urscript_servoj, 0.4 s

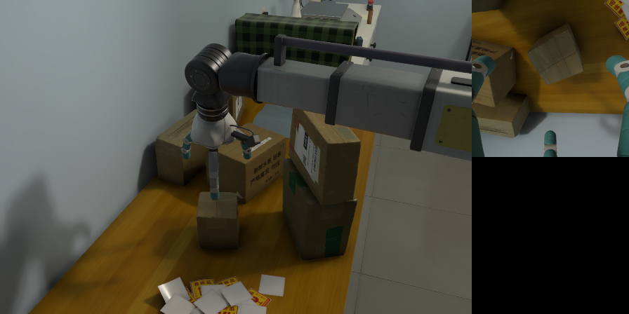R joints 8 108 103 -12 -84 -56, 713 -145 214, 7 -22 -97, 66 74 -12, 138, tips 0 -77 147, 67 38 147, -67 39 147. Torso joints 713. Camera 403 592 724, 29 -80 -52, -94 -33 -1
servoj([0.1406, 0.108, 0.103, -0.2075, -1.4684, -0.9845])
rq_move(7)
set_thumb([0.000, -0.077, 0.147])
set_index([0.067, 0.038, 0.147])
set_middle([-0.067, 0.039, 0.147])
set_torso([0.713])

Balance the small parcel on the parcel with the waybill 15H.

rq_move(8)
set_thumb([0.000, -0.076, 0.147])
set_torso([0.665])
